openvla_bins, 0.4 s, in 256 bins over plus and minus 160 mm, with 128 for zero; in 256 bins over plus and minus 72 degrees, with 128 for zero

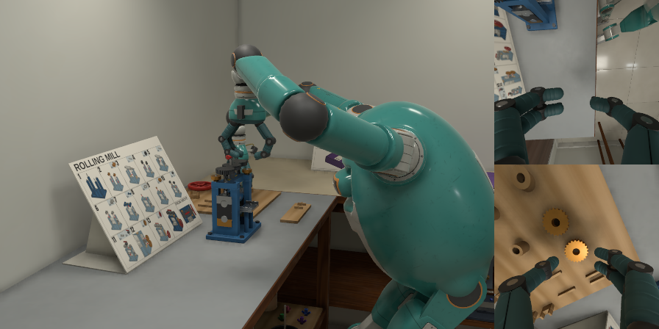R -33 74 1991, 0 98 21, 65 16 -74, 53, tips 0 -35 145, 12 34 147, -12 35 147. L 2 -13 1416, 1 98 21, 90 8 -42, 34, tips 0 26 130, 12 -25 130, -12 -25 130. Base. Camera 1369, -1 -98 -22

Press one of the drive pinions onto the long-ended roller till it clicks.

127 147 132 128 128 128 107 128 128 128 128 128 128 128 128 128 128 128 128 128 128 128 70 128 128 128 128 128 128 128 128 128 128 128 128
